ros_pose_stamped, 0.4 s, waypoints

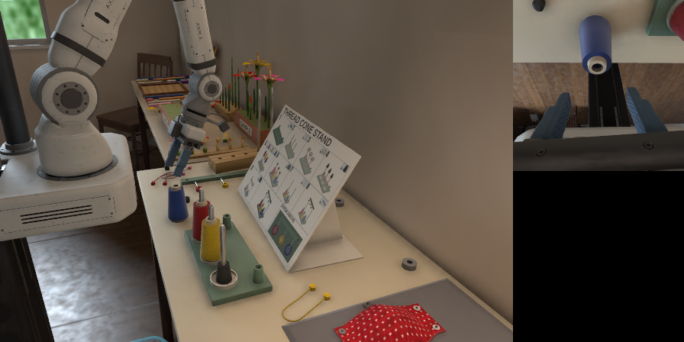R 276 73 155, -44 -7 -90, 14 -99 1, 62. Base. Camera 156 -894 576, 31 86 -41, 94 -34 1
pose: {position: {x: 0.2763, y: 0.0731, z: 0.1551}, orientation: {x: 0.972, y: 0.068, z: -0.225, w: 0.020}}
gripper: {position: 0.0624}
base: {forward: 0.0000, left: 0.0000, turn_left: 0.000}

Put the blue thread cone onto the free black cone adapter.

pose: {position: {x: 0.2816, y: 0.0751, z: 0.0776}, orientation: {x: 0.970, y: 0.085, z: -0.225, w: 0.021}}
base: {forward: 0.0001, left: 0.0000, turn_left: 0.000}
